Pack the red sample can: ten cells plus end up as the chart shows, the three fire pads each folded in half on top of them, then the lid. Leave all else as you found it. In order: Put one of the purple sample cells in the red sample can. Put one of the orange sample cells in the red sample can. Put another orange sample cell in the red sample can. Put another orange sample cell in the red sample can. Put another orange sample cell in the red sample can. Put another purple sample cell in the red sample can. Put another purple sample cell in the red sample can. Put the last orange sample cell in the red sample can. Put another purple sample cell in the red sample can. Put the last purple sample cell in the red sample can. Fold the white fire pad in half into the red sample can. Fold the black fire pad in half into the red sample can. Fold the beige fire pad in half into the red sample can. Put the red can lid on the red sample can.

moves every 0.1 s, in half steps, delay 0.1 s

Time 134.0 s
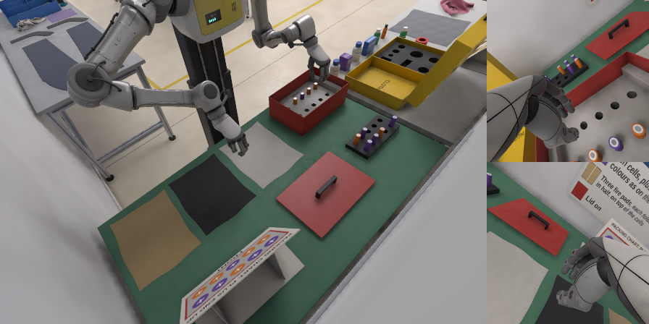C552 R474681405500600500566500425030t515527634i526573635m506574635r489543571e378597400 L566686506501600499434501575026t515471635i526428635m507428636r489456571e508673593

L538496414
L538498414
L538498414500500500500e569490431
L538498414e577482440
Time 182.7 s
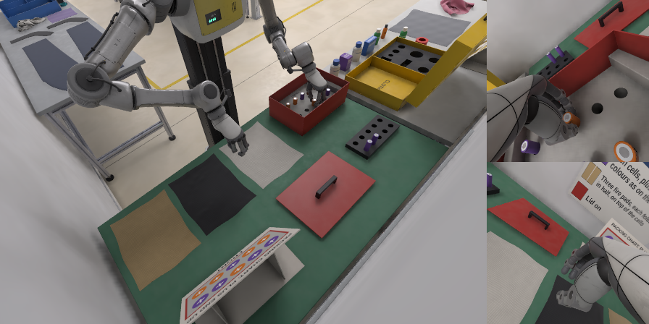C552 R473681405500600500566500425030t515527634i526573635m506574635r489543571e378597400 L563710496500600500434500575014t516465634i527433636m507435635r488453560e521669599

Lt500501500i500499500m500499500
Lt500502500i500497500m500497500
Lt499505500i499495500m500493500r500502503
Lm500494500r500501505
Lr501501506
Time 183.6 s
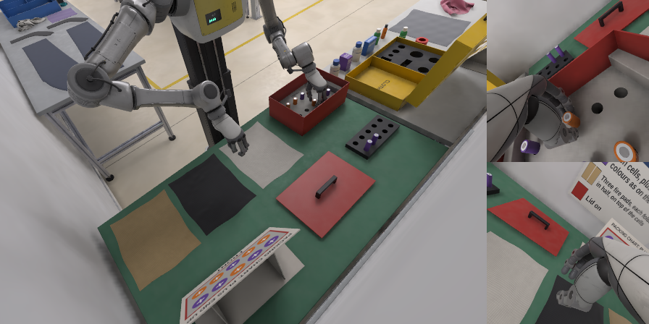C552 R474681405500600500566500425030t515527634i526573635m506574635r489543571e378597400 L563710496500600500434500575027t515471634i526427636m507428635r489455569e521669599

Lm500500501
L499496503i500501500
L499488503
L501478502
L501462502e520498498
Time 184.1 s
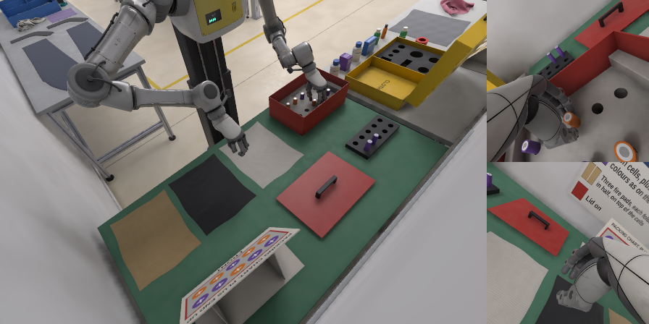C552 R474681405500600500566500425030t515527634i526573635m506574635r489543571e378597400 L563709496500600500434500575026t515471634i526428636m507428636r489456571e521669599

L501446502
L502430499
L507418492
L524424473
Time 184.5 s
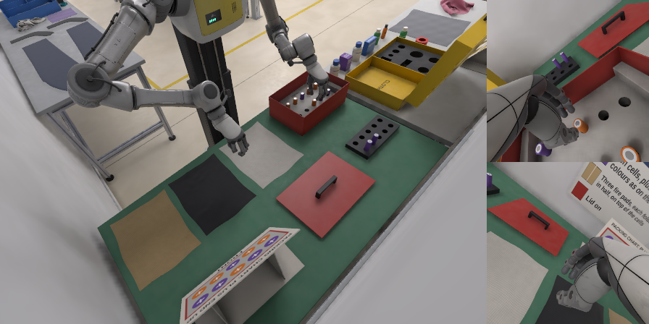C552 R474681405500600500566500425030t515527634i526573635m506574635r489543571e378597400 L563698496500600500434500575026t515471634i526428636m507428636r489456571e525669598

L541440451
L556464436
L561484429
L562494428
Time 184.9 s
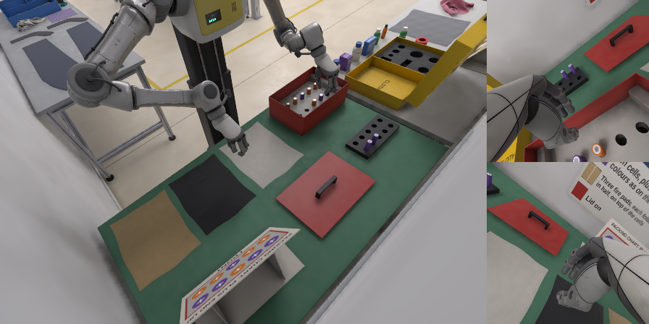C552 R473681405500600500566500425030t515527634i526573635m506574635r489543571e378597400 L571686486500600500434500575026t515471634i526428636m507428636r489456571e536669585

L562496428e552484429
L561498429
L562498428
L562498428
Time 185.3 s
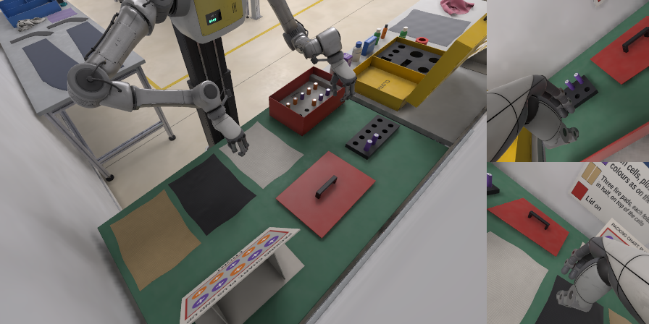C552 R474681405500600500566500425030t515527634i526573635m506574635r489543571e378597400 L586685468499600501434499576026t515471634i526428636m507428636r489456571e549664565

L563498425
L563498425
L562498428
L562500428
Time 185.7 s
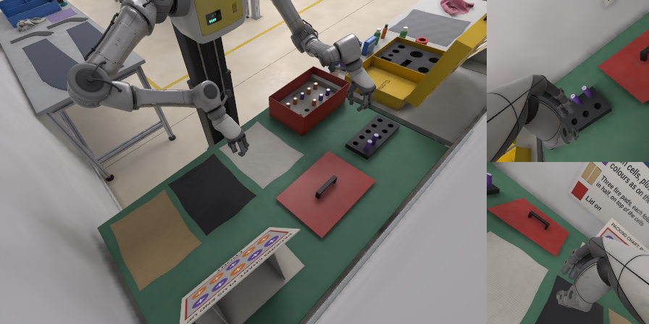C552 R474681405500600500566500425030t515527634i526573635m506574635r489543571e378597400 L600685451499600501434498575026t515471634i526428636m507428636r489456571e557658549

L561508429
L556528433
L549548445
L531564466
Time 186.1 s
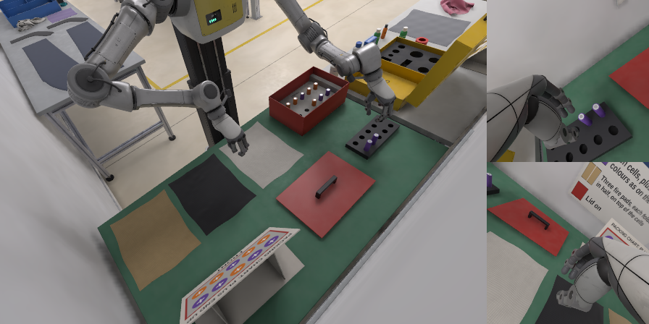C552 R474681405500600500566500425030t515527634i526573635m506574635r489543571e378597400 L611688438499600501434498576026t515471634i526428636m507428636r489456571e561651537

L514572485
L504564500
L500550504
L498538505
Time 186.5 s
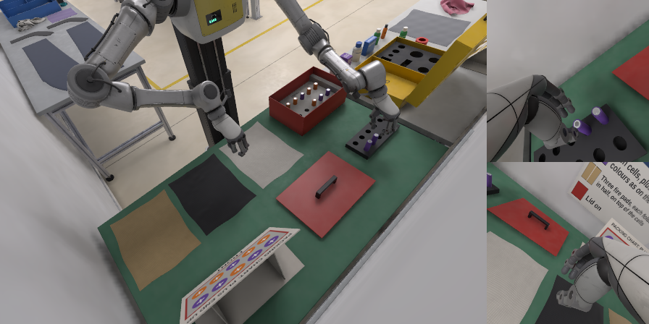C552 R473681405500600500566500425030t515527634i526573635m506574635r489543571e378597400 L616702432499600501434499575026t515471634i526428636m507428636r489456571e559650530

L500530504
L499524503
L499518503
L498510504
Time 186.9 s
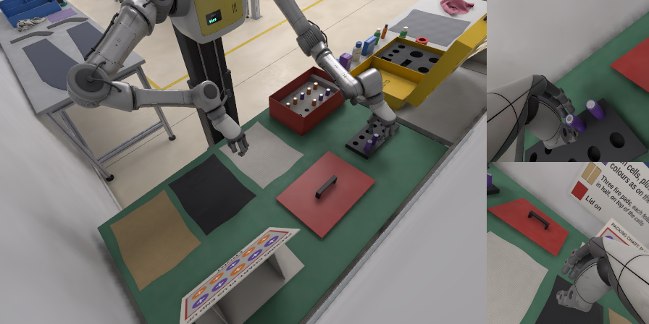C552 R473681405500600500566500425030t515527634i526573635m506574635r489543571e378597400 L616709432500600501434499575026t515471634i526428636m507428636r489456571e557651529

hold
hold
hold
Lt500497501i500504500m500504500
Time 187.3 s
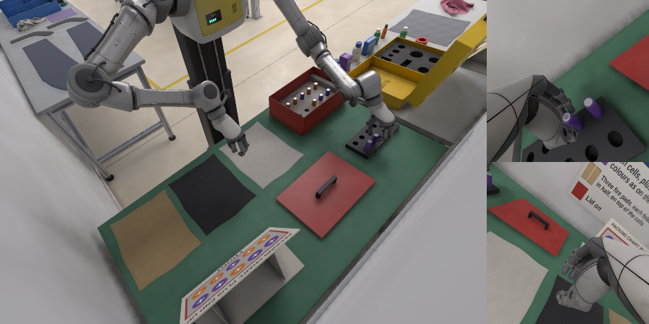C552 R473681405500600500566500425030t515527634i526573635m506574635r489543571e378597400 L615710433500600500434500575026t515471634i526428636m507428636r489456571e557651529

Lt501496501i500506500m500506500
Lt501495500i500506500m500506500
Lt501493500i500506500m500506500
Lt501494498i500503499m500503499
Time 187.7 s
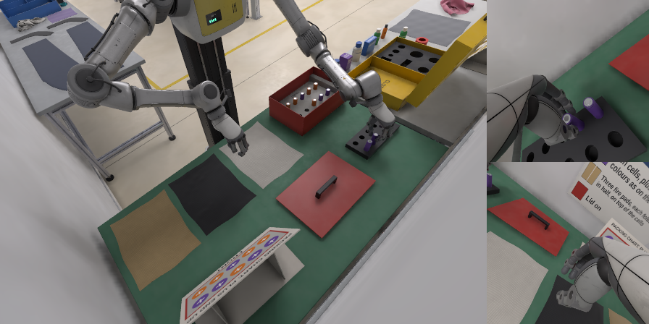C552 R473681405500600500566500425030t515527634i526573635m506574635r489543571e378597400 L615710432500600500434500575017t516467635i526434636m507433636r489456571e557651529

Lt501485495i499507497m499506496r500500498
Lt502477491i498511495m499510494r500500497
Lt502480493i498510496m499509496r500500497
Lt502477491i497513495m500510495r500500497
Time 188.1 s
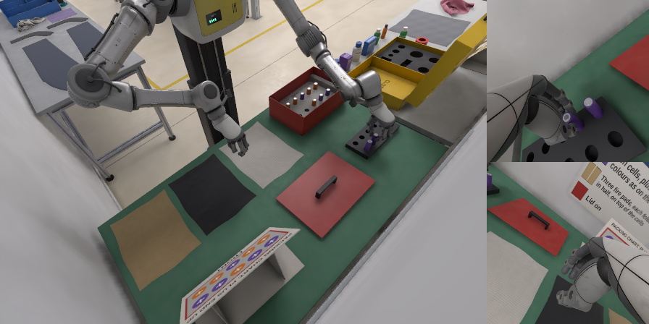C552 R473681405500600500566500425030t515527634i526573635m506574635r489543571e378597400 L615710432500600500434500575012t516463634i526435635m506435634r489456569e557651529

Lt502475490i497514495m500511495r500500497
Lt502475490m500512495r500500497
Lt502475490r500500497
Lt502476491r500499497
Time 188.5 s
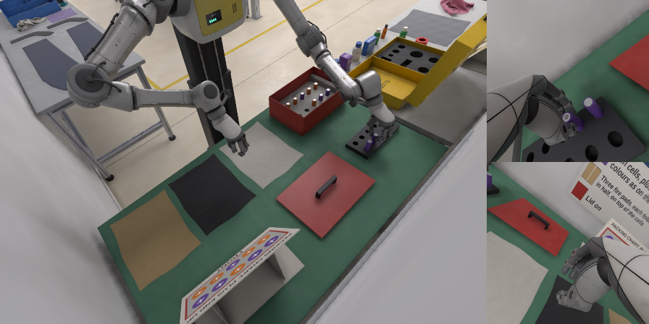C552 R473681405500600500566500425030t515527634i526573635m506574635r489543571e378597400 L615710432500600500434500575012t516463634i526435635m507435635r489456565e557651529

L499494503t502477491m499511495r500499497
L499486503t501478491i497513495r500499497
L499476503t501479492m499510495r500499498
L499468503t501479493i498513496m499510496
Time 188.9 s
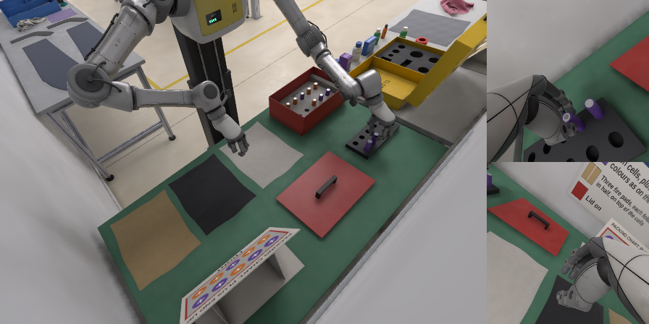C552 R473681405500600500566500425030t515527634i526573635m506574635r489543571e378597400 L615709432500600500434500575012t516463634i526434635m507435635r489455561e557651529

L501464502t501479493r500498499
L502458503t501479492e515488503
L499448503t501479492m500509496e519486505
L498434505t500481493i497511496m500508496
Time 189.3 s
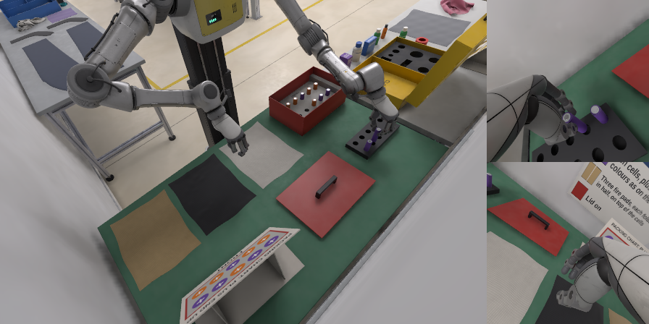C552 R473681405500600500566500425030t515527634i526573635m506574635r489543571e378597400 L616699433500600500434500575011t516463634i526435636m506436635r489453560e560650531

L493422508t500482494m500507497
L486414515t500483494i498511496
L473420525t500483494
L461430536t500483494
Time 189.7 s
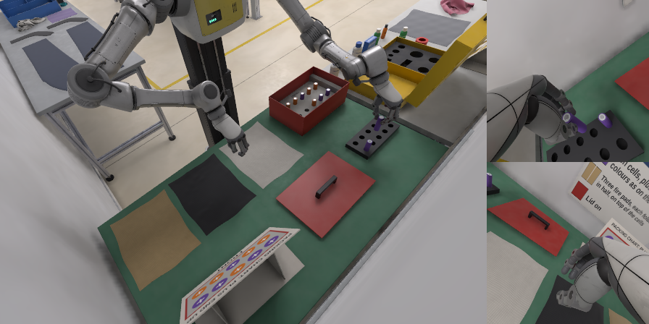C552 R474681405500600500566500425030t515527634i526573635m506574635r489543571e378597400 L612682435500600500434500575012t516464634i526435635m506436635r489453560e562649535

L451446547t500483494
L439464555t500482494
L433480561t500482494
L433492561t500482494
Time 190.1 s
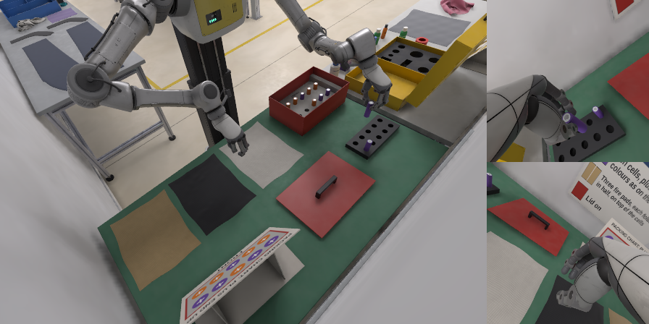C552 R473681405500600500566500425030t515527634i526573635m506574635r489543571e378597400 L602674444501600499434501575012t516464634i526435635m506436635r489453560e561653542

L432498562t500482494
L432500562t499482494
L430502563t499482494
L430502563t499482494e470524549
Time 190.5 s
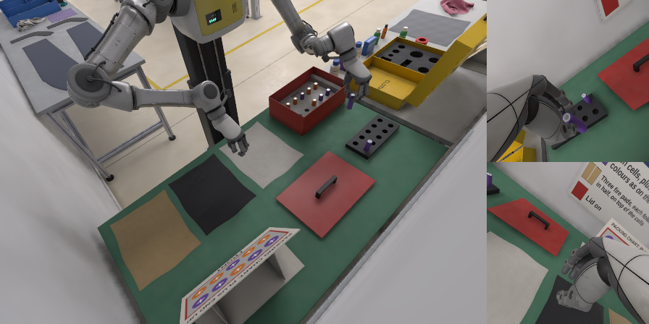C552 R473681405500600500566500425030t515527634i526573635m506574635r489543571e378597400 L586674459501600500434501575012t516464634i526435635m506436635r489453560e552662556

L432500562t499482494
L432500562t499482494
L432500562t499482494
L429500561t499482494
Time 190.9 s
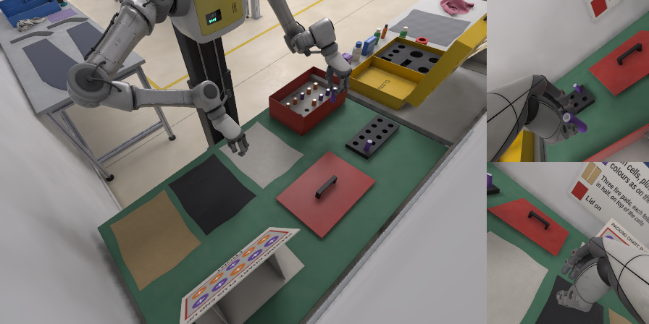C552 R474681405500600500566500425030t515527634i526573635m506574635r489543571e378597400 L571674471501600500434501575012t516464634i526435635m506436635r489453560e544667567

L431506560t499482494
L433514561t499482494
L441530554t499482494
L451552544t499482494
